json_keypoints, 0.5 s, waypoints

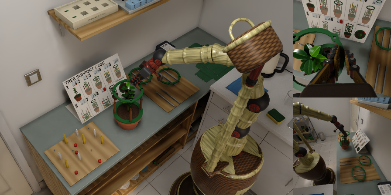R 560 321 317, 45 24 -86, 48 -88 1, 13. Camera -411 935 1463, 54 -39 -75, -53 -85 6
{"arm": {"points": [506.8, 292.3, 420.4, 552.3, 335.3, 316.8, 568.1, 306.7, 317.0]}}

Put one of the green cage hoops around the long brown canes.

{"arm": {"points": [507.0, 292.1, 369.9, 555.7, 330.0, 266.4, 565.4, 312.4, 266.5]}}
